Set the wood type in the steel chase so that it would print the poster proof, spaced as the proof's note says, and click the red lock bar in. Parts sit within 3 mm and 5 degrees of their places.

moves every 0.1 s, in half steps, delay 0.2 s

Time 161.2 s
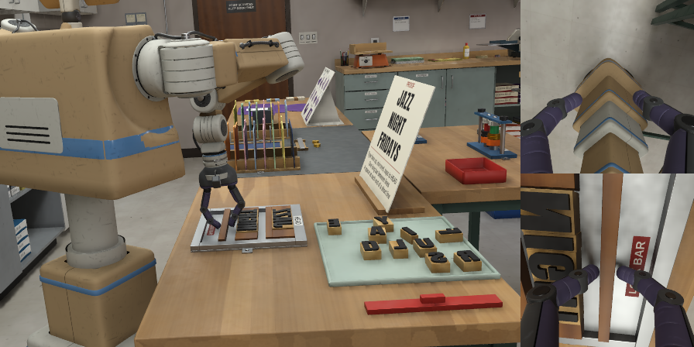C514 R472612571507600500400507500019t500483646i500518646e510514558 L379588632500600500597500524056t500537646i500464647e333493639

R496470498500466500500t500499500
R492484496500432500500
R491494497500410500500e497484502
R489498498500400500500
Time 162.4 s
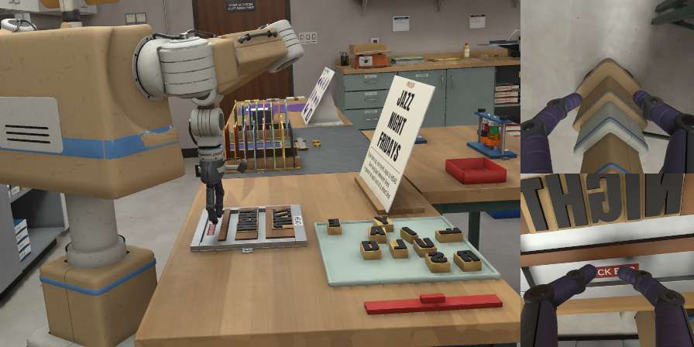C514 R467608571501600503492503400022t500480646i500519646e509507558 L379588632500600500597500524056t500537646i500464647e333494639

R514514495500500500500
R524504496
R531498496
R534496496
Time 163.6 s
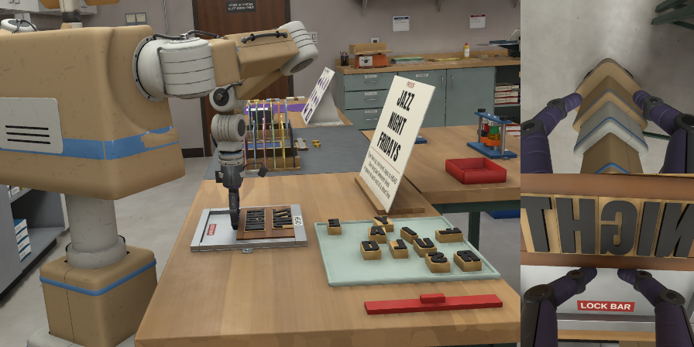C514 R479612571500600500499500400022t500480646i500519646e517509552 L379588632500600500597500524056t500537646i500464647e333494639

R501496497t500492501i500508501
R498486497t500480500i500520500
R495474496t500478499i500522499
R495458496t500481498i500515499
R502448496t500497500i500504500
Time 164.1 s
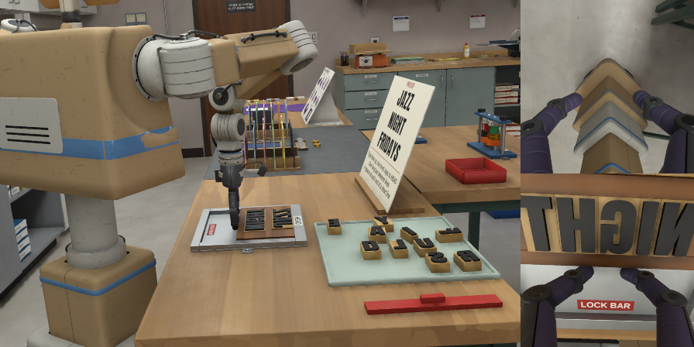C514 R479610571500600500499500400045t500468647i500530647e517507552 L379588632500600500597500524056t500537646i500464647e333494639

R528460491t500504500i500498500
R557482480t500507501
R591492467i500497500e555486428
R616492457e564490405
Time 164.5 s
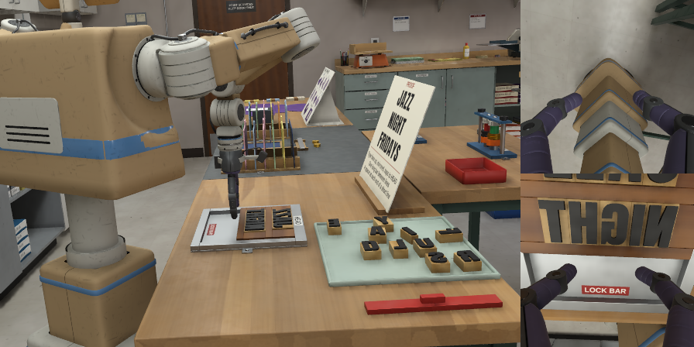C514 R482602570500600500499500400060t500461646i500538647e522501546 L379588632500600500597500524056t500537646i500464647e333494639

R624490451i500499500e564508388
R629492443e559522374
R624494440e541524382
R621492436
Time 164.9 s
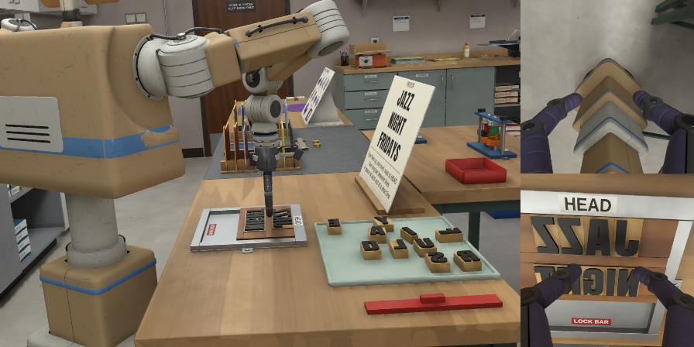C514 R504601563500600500499500400056t500464646i500536647e533500529 L379588632500600500597500524056t500537646i500464647e333493640

R616492435499502498500
R607494434
R603494432
R597496429
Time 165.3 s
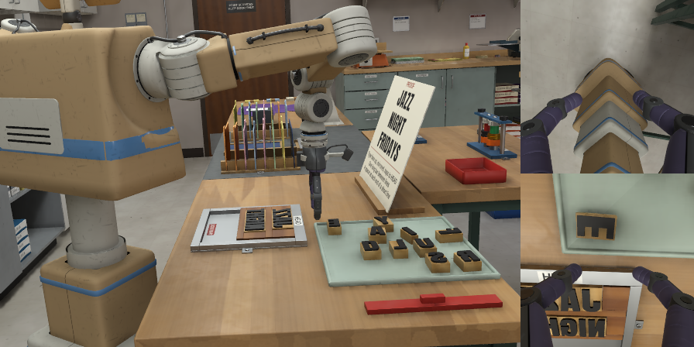C514 R533600548499600500498500400056t500464646i500536647e540505499 L379588631500600501597500524056t500537646i500464647e333494639

R592496425
R585496422
R582496417
R576498416
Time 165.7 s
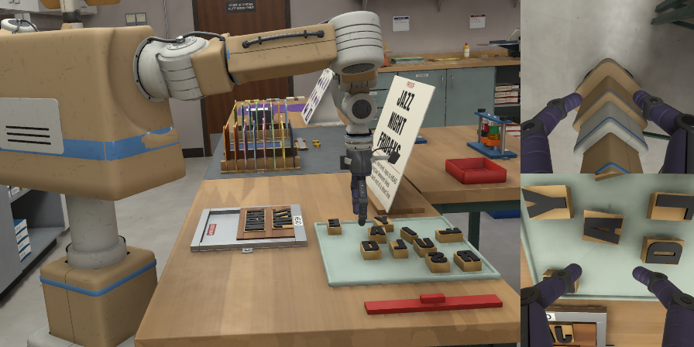C514 R552599535499600500498500400056t500464646i500536646e540507488 L379588631500600501597500524056t500537646i500464647e333494639

R571500415
R565498414499502498500
R556498418
R546500425
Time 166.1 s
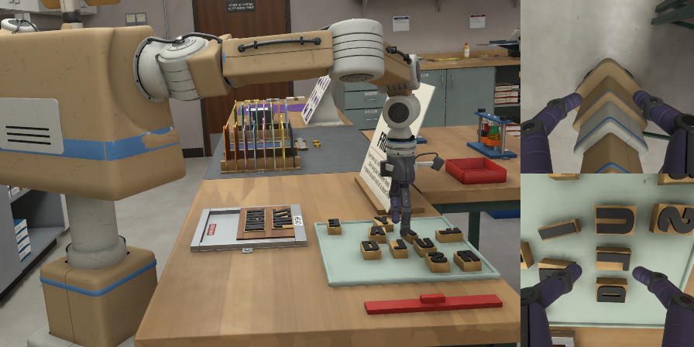C514 R569600517499600500498500400056t500464646i500536646e538510479 L380588631500600501597500524056t500537646i500464647e333494639

R530500441
R517498462
R508496480
hold
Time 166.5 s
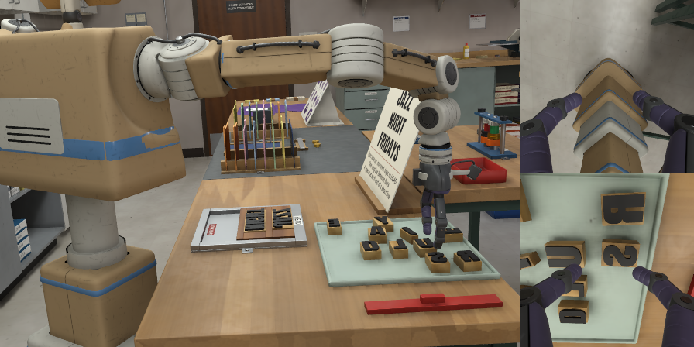C514 R580600500499600500497500400056t500464646i500536646e537512476 L380588631499600501597500524056t500537646i500464647e333494639

hold
hold
hold
R497496499
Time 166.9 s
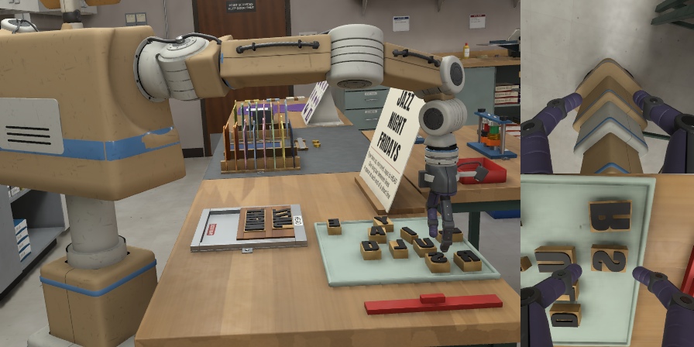C514 R581600499499600500497500400056t500464646i500536646e537512476 L380588631499600501597500524056t500537646i500464647e333494639

R496494501
hold
R494496499
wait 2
R495516496501502497500
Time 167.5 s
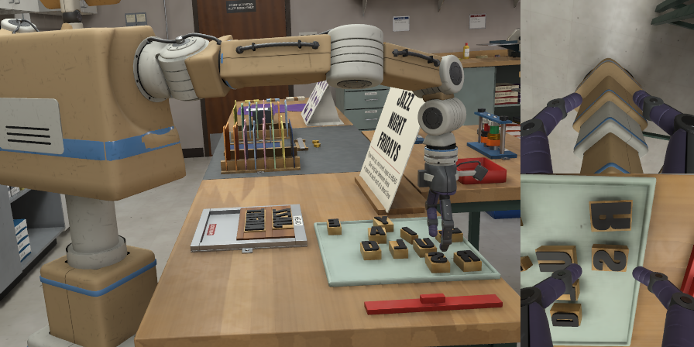C514 R581600499499600500497500400056t500464646i500536646e537512475 L380588631499600501597500524056t500537646i500464647e333494639

R495536493
R497540495
R499534498
R497518499
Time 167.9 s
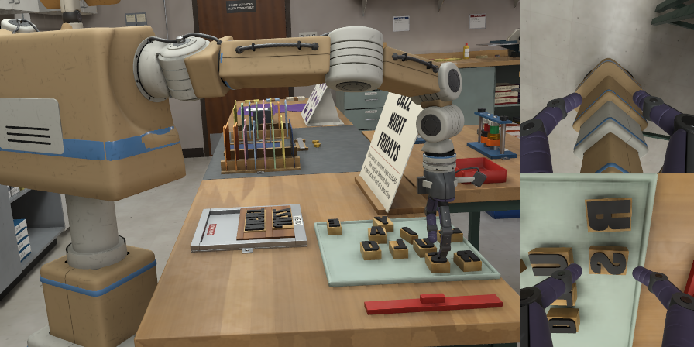C514 R581606498500600500496500400056t500464646i500536646e537513476 L379588631499600501597500524056t500537646i500464647e333494639

hold
hold
hold
Rt500505500i500495500
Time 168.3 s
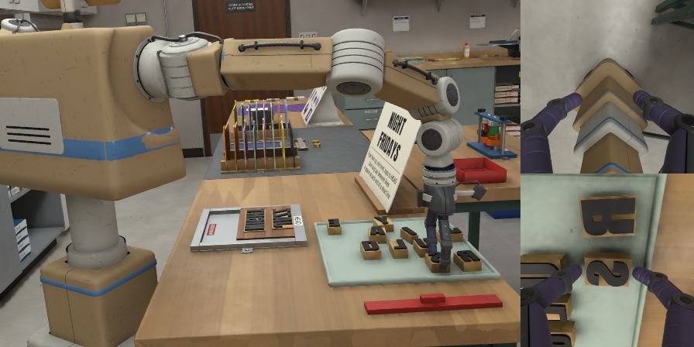C514 R581610498500600500496500400056t500464646i500536646e537514476 L380588631499600501597500524056t500537646i500464647e333494639

hold
Rt500505500i500495500
Rt500505500i500495500
Rt500503499
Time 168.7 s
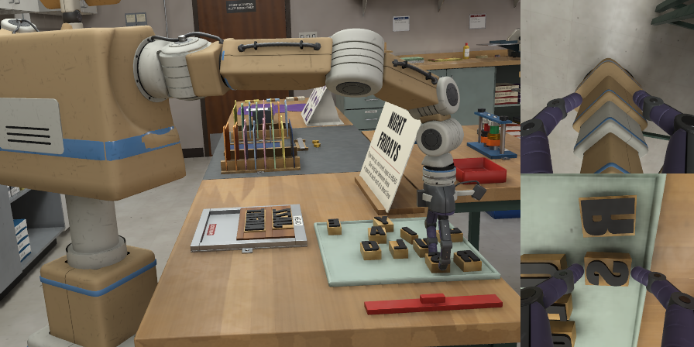C514 R581610498501600500496500400048t500468646i500533647e537514476 L380588631499600501597500524056t500537646i500464647e333494639

Rt500507498i500489498
Rt500511497i500483496
Ri500483495
R497492499t500512497i500482495
R497472499
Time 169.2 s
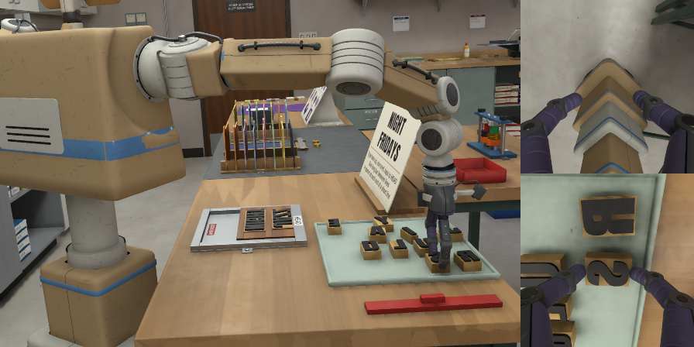C514 R581610498501600500496500400046t500469646i500532647e537514476 L380588631499600501597500524056t500537646i500464647e333494639

R494452502500502500500i500483496
R480454516500508500500
R463466535500516500500
R442480557500524500500
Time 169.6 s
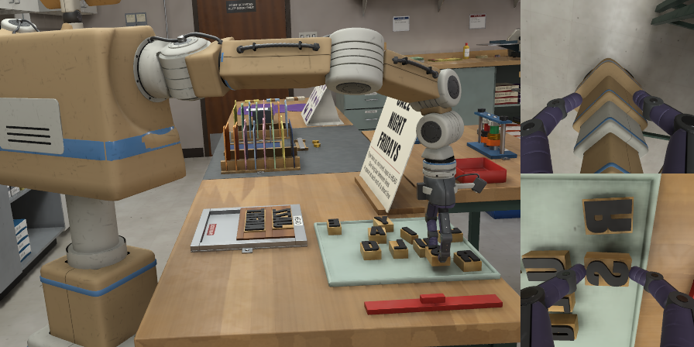C514 R581605498501600500495500400045t500469646i500531646e537513474 L380588631499600501597500524056t500537646i500464647e333494639

R424490574500532500500
R412494584500536500500
R406494589501538502500
R405494587501538502500
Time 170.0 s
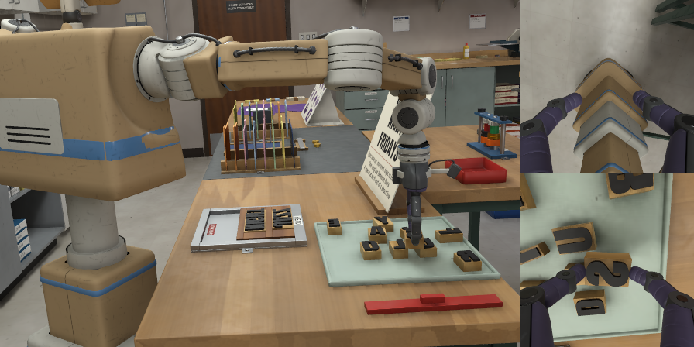C514 R567600512502600500475500403045t500469646i500531646e536512473 L379588631499600501597500524056t500537646i500464647e333494639

R403494588501540502500
R405496587502540503500e516482574
R401498589502540503500e515480589
R402498587501538502500
